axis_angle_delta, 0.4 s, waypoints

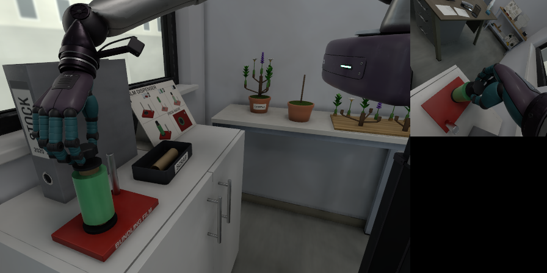R 575 148 177, 0 -2 -100, -14 99 -2, 34, tips 15 24 124, 22 73 125, 4 72 125, -12 68 122, -28 70 110. Base. Camera 293 467 344, 19 -91 -36, -98 -19 -1

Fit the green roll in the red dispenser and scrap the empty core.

position: -0.2 0.1 0.0; rotation: 0.01 0.00 -1.00 53.0; gripper: 1.9; thumb: 0.3 3.1 -1.1; index: -0.1 -2.1 -0.5; middle: 0.0 -1.1 -0.3; ring: 0.0 -0.2 0.0; little: 0.0 -0.2 0.0
base: 0.0 0.0 0.0
